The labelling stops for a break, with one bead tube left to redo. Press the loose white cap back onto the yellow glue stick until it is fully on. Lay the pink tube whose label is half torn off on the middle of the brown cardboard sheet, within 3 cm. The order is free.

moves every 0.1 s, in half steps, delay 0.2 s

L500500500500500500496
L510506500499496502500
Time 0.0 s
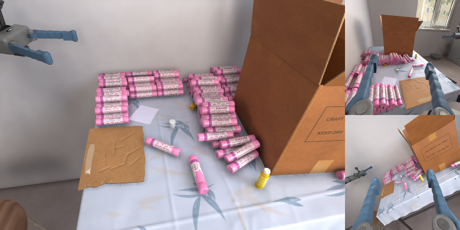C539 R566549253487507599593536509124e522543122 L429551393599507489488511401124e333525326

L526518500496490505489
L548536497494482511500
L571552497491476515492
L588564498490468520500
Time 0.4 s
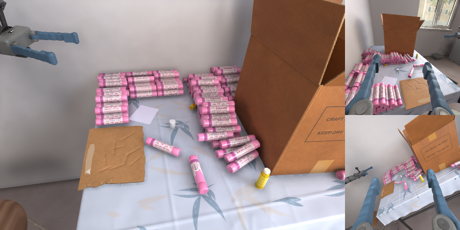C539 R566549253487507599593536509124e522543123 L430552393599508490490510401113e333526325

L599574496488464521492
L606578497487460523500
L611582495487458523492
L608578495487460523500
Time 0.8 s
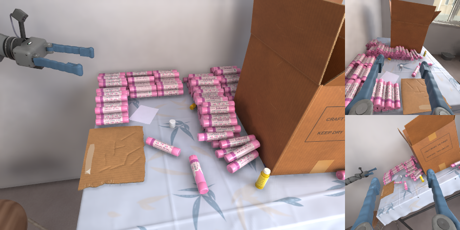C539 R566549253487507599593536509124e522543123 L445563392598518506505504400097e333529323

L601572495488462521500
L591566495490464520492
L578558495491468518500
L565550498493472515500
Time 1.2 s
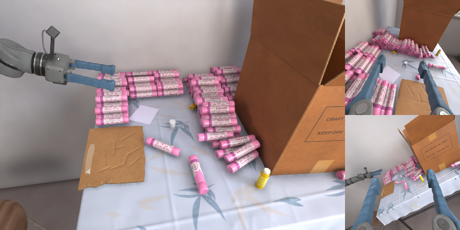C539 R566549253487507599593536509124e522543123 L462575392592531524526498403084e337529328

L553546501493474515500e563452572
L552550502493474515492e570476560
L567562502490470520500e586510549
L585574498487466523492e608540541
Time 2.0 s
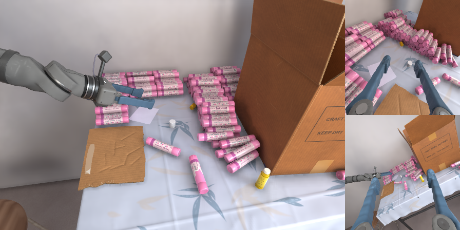C539 R566549253487507599593536509124e522543123 L486594391573549548557496418060e361526347

L581560490490470520500
L562546492491476515500
L536528496
hold
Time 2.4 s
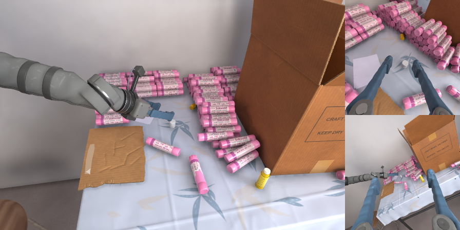C539 R566549253487507599593536509124e522543122 L501605390557561556571499429054e383538347

hold
hold
L501500498
hold
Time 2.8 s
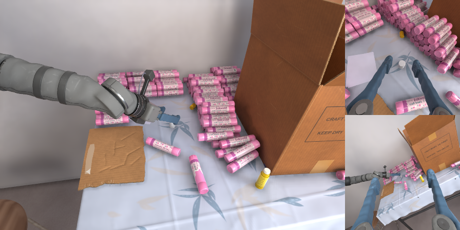C539 R566549253487507599593536509124e522543122 L504608389552563557574500433054e391541346

L502502501
L503510502
L506518505
L510528510
L510534513
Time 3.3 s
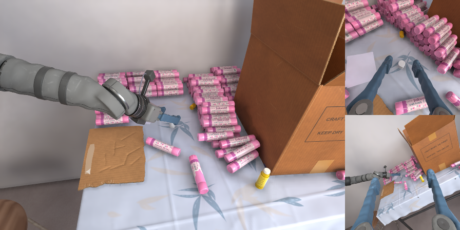C539 R566549253487507599593536509124e522543122 L504609390552563557574500433054e391542346

L513538515
L513538513
L511534511
L508528509
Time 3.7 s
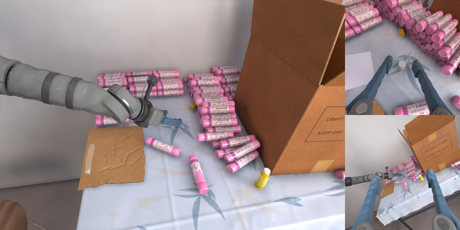C539 R566549253487507599593536509124e522543122 L506614391552563557574500433054e394543345

hold
hold
hold
L500502500500500500465
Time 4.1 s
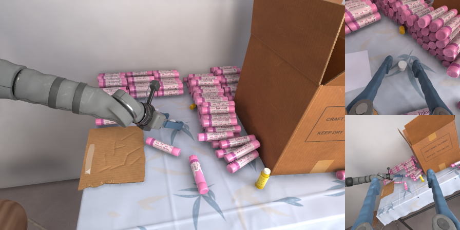C539 R566549253487507599593536509124e522543122 L507618393552563557574500433054e397545343

hold
L500500500
hold
hold
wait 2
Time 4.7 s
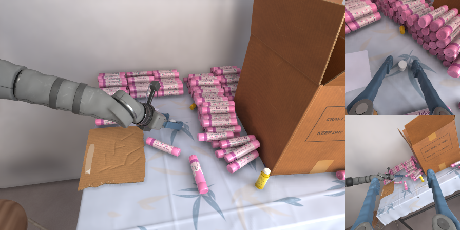C539 R566549253487507599593536509124e522543122 L507618393552563557574500433040e397545343

hold
L500500500500500500496
hold
hold
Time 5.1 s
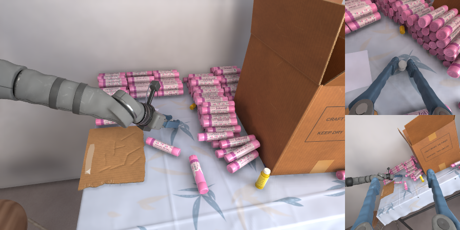C539 R566549253487507599593536509124e522543123 L507618393552563557574500433021e397545343

L502484497500500500490
L508466493
L519446482501500498500
L531434471501502498500
L548434451505504497500
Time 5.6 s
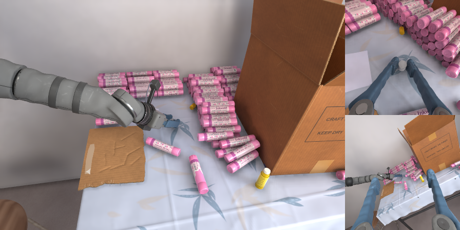C539 R566549253487507599593536509124e522543123 L508616392552563557574500433021e397545344

L566440435506508495500
L582454417506510492500
L595462407509512489500
L600470401509512489500
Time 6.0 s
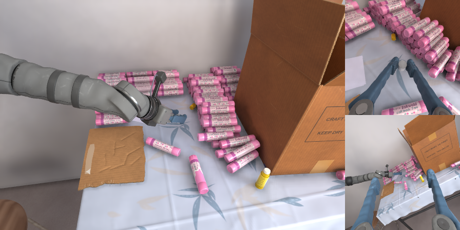C539 R566549253487507599593536509124e522543123 L514607386554562557573500431021e399544344

L604472396510512487500
L602472395510512487500
L602472395511512489500
L602472395511512489500
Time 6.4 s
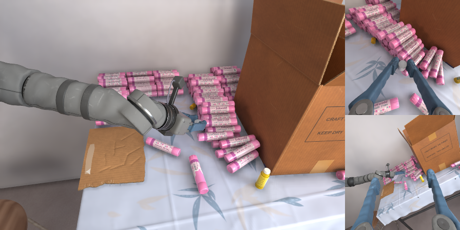C539 R566549253487507599593536509124e522543123 L529601371561556556568499427021e408548340

L604472396510512487500
L604472396509514489500
L603474398509514489500
L596482403507512491500
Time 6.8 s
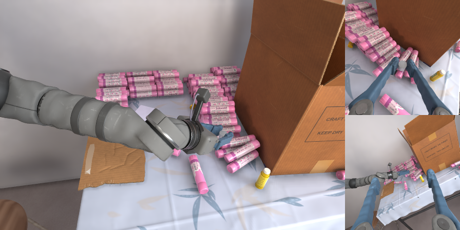C539 R566549253487507599593536509124e522543123 L545597355568549555563499423021e420553333

L587490411506508492500
L571498426505506494500
L554504443
L533506465
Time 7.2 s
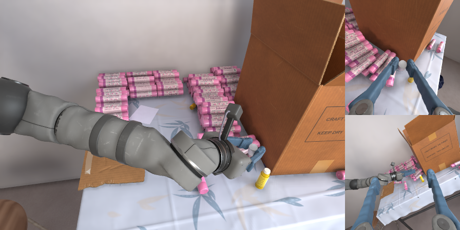C539 R566549253487507599593536509124e522543122 L561594340573543552558499419021e432555324

hold
hold
hold
hold
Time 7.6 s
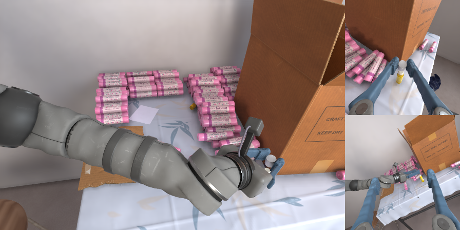C539 R566549253487507599593536509124e522543122 L567595333575541552557500418021e438555319

L497510498
L495518496
L494526495
L495526496
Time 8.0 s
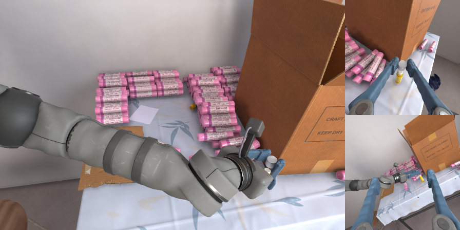C539 R566549253487507599593536509124e522543122 L567595332575541552557499418021e439555318

L497520498
L500516500
L502510501
L505508504499500502500
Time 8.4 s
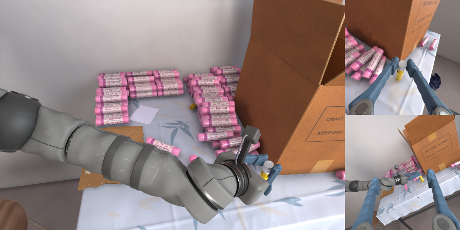C539 R566549253487507599593536509124e522543123 L567599332575541552557499418021e438556317

L506506505496500505500
L508504506494500508500
L508506506488500516500
L508506506483500525500
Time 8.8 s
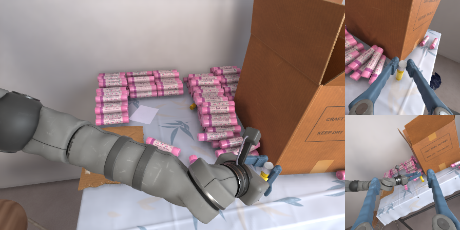C539 R566549253487507599593536509124e522543123 L567600332575542552557499418021e439556317

L505510504479500530500
L504510501481500528500
L501514498484500523500
L500516497491500515500
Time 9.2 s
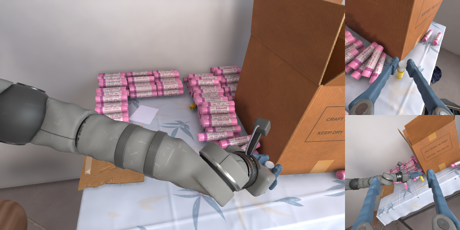C539 R566549253487507599593536509124e522543122 L568601333569555548557499418021e442553318

L498520499
L498520499496500505500
L500518500
L500516500
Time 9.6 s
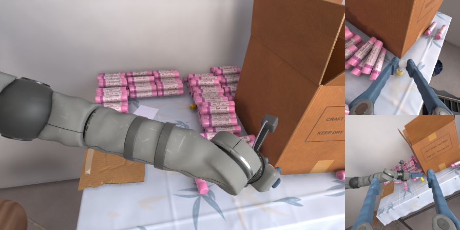C539 R566549253487507599593536509124e522543122 L568604333564563544557500418021e445550318

hold
hold
L498508499
L500502500
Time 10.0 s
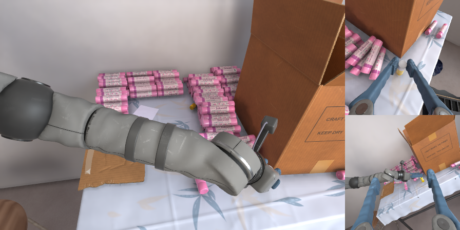C539 R566549253487507599593536509124e522543123 L569605333564563544557500418021e446550318

L500496500
L500490500
L500488500
hold
hold
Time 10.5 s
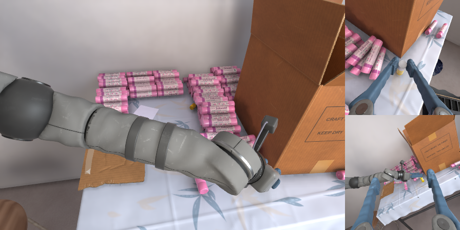C539 R566549253487507599593536509124e522543122 L569605333563564544557500418021e446550318

hold
hold
L500504500
L498508499
L498510499
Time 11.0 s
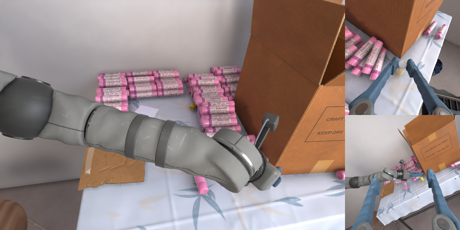C539 R566549253487507599593536509124e522543123 L569603333563564544557499418021e446550318

L498508499501500498521
L500506500
hold
hold
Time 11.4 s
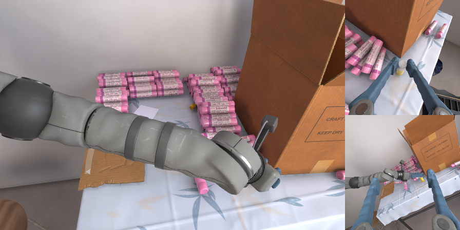C539 R566549253487507599593536509124e522543123 L568604333563564544557499418021e446550318

hold
hold
hold
hold
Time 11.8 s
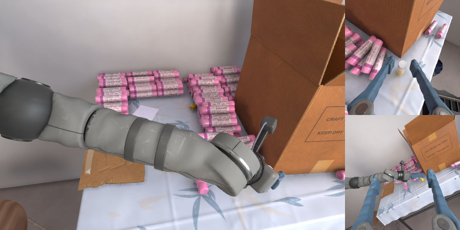C539 R566549253487507599593536509124e522543123 L568605333564563544557499418042e446550318

L494484495
L486468492
L476450489500496500500
L467444487499492502500
L460454489499482502500
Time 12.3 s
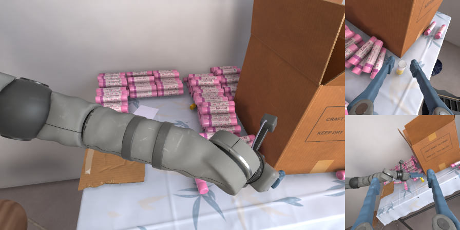C539 R566549253487507599593536509124e522543122 L567602332564563544557499418042e445551319

L454468494499474502503
L448488502500464500500
L445504505500456500500
L443514508500450500500
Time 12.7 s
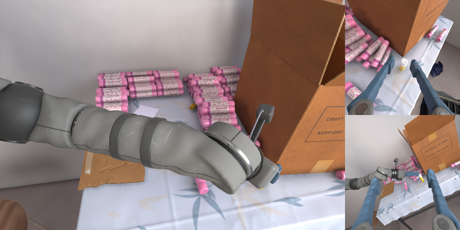C539 R566549253487507599593536509124e522543123 L561595331559564549565499424042e442553319

L443520508502448501504
L441522510500448503500
L441522510500448503500
L441522510499448502500
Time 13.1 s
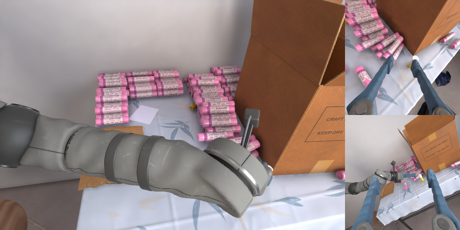C539 R566549253487507599593536509124e522543123 L553597332547564561580499440047e441558311

L441522507500448500500
L441522507500448500500
L441524507502448501503
L441524507500448503500
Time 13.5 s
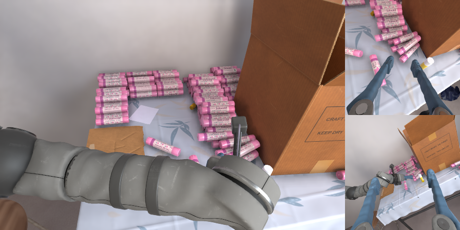C539 R566549253487507599593536509124e522543123 L543601333526565571594499467047e443562301

L442524506500452503500e524496456
L458516502499464502500e519492485
Le513486513
Le510482533
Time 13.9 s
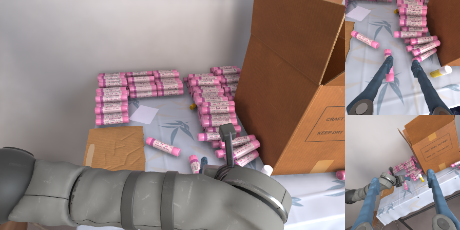C539 R566549253487507599593536509124e522543122 L534604335505565576600499493050e447563292

L494502501502496501500e509480540
L485508503500486500500e512484524
L471514505500474500500e516486502
L464516504499468502500e517492488
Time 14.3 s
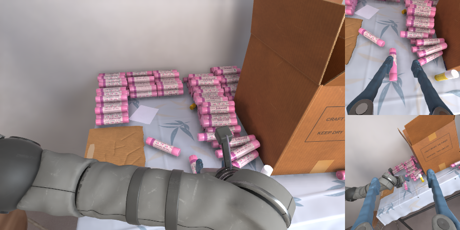C539 R566549253487507599593536509124e522543122 L532605335500565576600500500050e449561295

L465514503499470502500
L476510502499480502500
hold
hold
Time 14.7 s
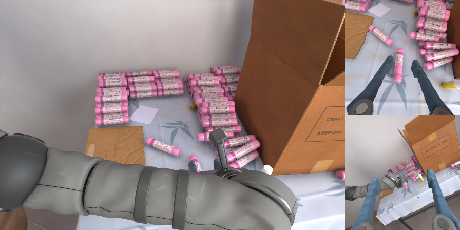C539 R566549253487507599593536509124e522543122 L527607335490565575599500513050e451559294

L498500499500498500500
hold
hold
L498508503
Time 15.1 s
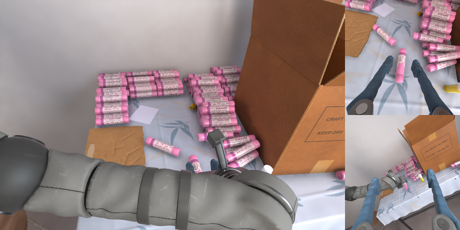C539 R566549253487507599593536509124e522543122 L526608335486565574598500518050e452559293

L497516508
L496526512
L495534516
L496540518
L495542519
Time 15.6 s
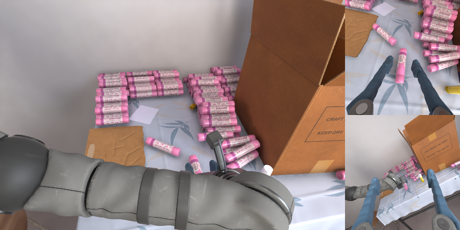C539 R566549253487507599593536509124e522543123 L525610336486565574598500518050e452559294

L495536516
L495530513
L495520509
hold
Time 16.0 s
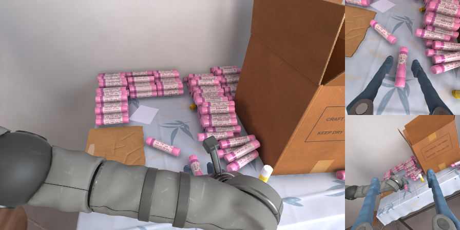C539 R566549253487507599593536509124e522543122 L525615339486565575598500519050e452558295

hold
L500502500500500500460
L500500500500500500460
L500500500500500500460
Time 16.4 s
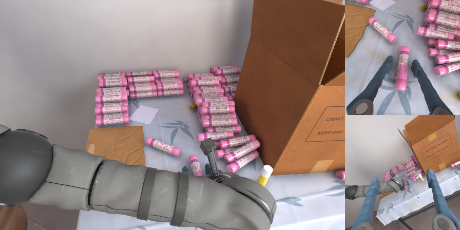C539 R566549253487507599593536509124e522543122 L524618340486565574598500518050e452558296

hold
L500500500500500500460
L500500500500500500475
hold
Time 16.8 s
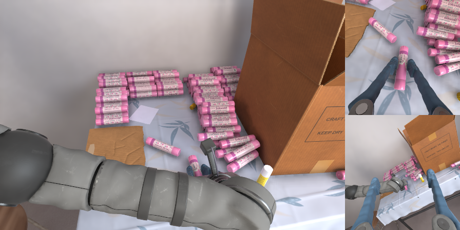C539 R566549253487507599593536509124e522543122 L524618340486565574598500518024e452558296

hold
L496486502
L489468504
L477450507500502500500
L462442513500506500500
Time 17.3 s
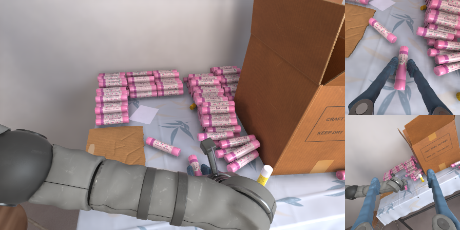C539 R566549253487507599593536509124e522543122 L524618340486565574598500518024e452558296

L440444522500512500500
L418454530502518501500
L398470537502526501500e359542567
L381484542502532501500
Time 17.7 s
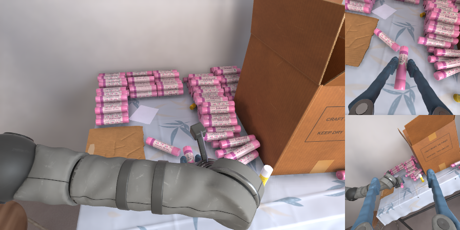C539 R566549253487507599593536509124e522543122 L518609342490566574599499514024e443563299

L373494543502538501500
L370498543502540501500
L368500542500540503500
L368502542500540503500
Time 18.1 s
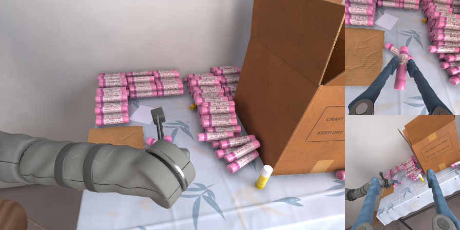C539 R566549253487507599593536509124e522543122 L500606349503565576600499497024e419568310

L370506540499538502500
L375514540499536502500
L389526535499528502500
L405538530499522502500
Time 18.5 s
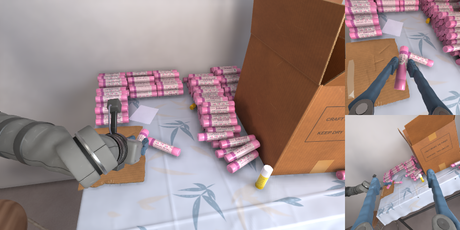C539 R566549253487507599593536509124e522543122 L480606356519565574597500476024e390562326

L429548523
L449552516
L468544508500504500500
L484534505
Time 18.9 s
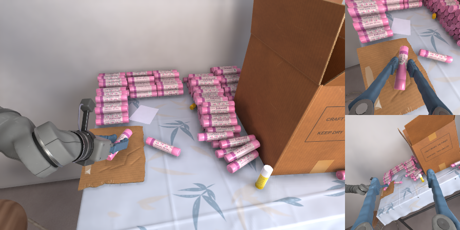C539 R566549253487507599593536509124e522543122 L466612360527565571594500465024e371549335

hold
L496510502
Le502494507
hold
